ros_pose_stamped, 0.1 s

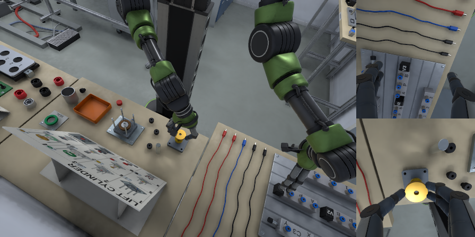R 434 208 76, 0 -3 -100, -11 -99 3, 40, tips 0 -29 145, 12 28 146, -12 29 147. L 442 594 139, 0 0 -100, -100 0 0, 126, tips 0 75 145, 12 -74 147, -12 -74 147. Base. Camera 807 267 726, -56 -12 -82, -35 93 10
right_pose: {position: {x: 0.4335, y: 0.2082, z: 0.0759}, orientation: {x: 0.998, y: -0.054, z: -0.001, w: 0.013}}
right_gripper: {position: 0.0397}
right_thumb: {thumb_x: 0.0000, thumb_y: -0.0285, thumb_z: 0.1446}
right_index: {index_x: 0.0115, index_y: 0.0278, index_z: 0.1463}
right_middle: {middle_x: -0.0115, middle_y: 0.0287, middle_z: 0.1466}
left_pose: {position: {x: 0.4420, y: 0.5940, z: 0.1391}, orientation: {x: 0.707, y: -0.707, z: 0.000, w: 0.002}}
left_gripper: {position: 0.1261}
left_thumb: {thumb_x: 0.0000, thumb_y: 0.0752, thumb_z: 0.1454}
left_index: {index_x: 0.0115, index_y: -0.0741, index_z: 0.1465}
left_middle: {middle_x: -0.0115, middle_y: -0.0741, middle_z: 0.1465}
base: {forward: 0.0000, left: 0.0000, turn_left: 0.000}

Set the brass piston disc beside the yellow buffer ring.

right_pose: {position: {x: 0.4344, y: 0.2070, z: 0.0610}, orientation: {x: 0.998, y: -0.054, z: -0.001, w: 0.013}}
right_gripper: {position: 0.0249}
right_thumb: {thumb_x: 0.0000, thumb_y: -0.0193, thumb_z: 0.1424}
right_index: {index_x: 0.0115, index_y: 0.0205, index_z: 0.1448}
right_middle: {middle_x: -0.0115, middle_y: 0.0201, middle_z: 0.1450}
left_pose: {position: {x: 0.4421, y: 0.5937, z: 0.1394}, orientation: {x: 0.707, y: -0.707, z: 0.000, w: 0.002}}
base: {forward: 0.0002, left: 0.0001, turn_left: 0.000}
